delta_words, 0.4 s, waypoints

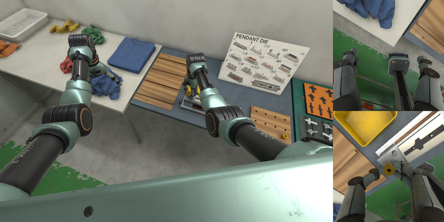R 129 689 518, 0 100 0, 56 0 -83, 17, tips 0 -18 145, 12 16 147, -12 16 146. L -318 589 496, 0 100 0, 99 0 14, 126, tips 0 75 145, 12 -74 147, -12 -74 147. Base. Camera 807, 0 87 50, 100 0 0

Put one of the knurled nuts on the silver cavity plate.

R right 1 up 1 near 1 cw 11 close 15t500513495i500491496m500491497 L right 0 B500500500
